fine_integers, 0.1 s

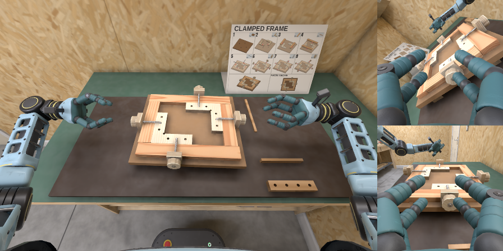R 478 -272 158, 4 100 0, 100 -4 1, 39, tips 19 -27 131, 19 28 131, -19 27 131, -19 -27 131. L 475 271 158, -5 -100 0, -73 4 -68, 38, tips 19 27 131, 19 -27 131, -19 -27 131, -19 27 131. Base. Head 0 52. Camera 129 0 530, 61 0 -79, 0 -100 0
47771,-27164,15757,-12385,-11977,-12489,3866,1894,-2722,13092,1857,2764,13124,-1857,2742,13128,-1857,-2722,13106,47542,27069,15766,7104,-17467,17051,3785,1857,2679,13121,1857,-2725,13126,-1857,-2695,13127,-1857,2726,13134,0,0,0,-7,9071

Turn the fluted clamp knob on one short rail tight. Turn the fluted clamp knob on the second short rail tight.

done
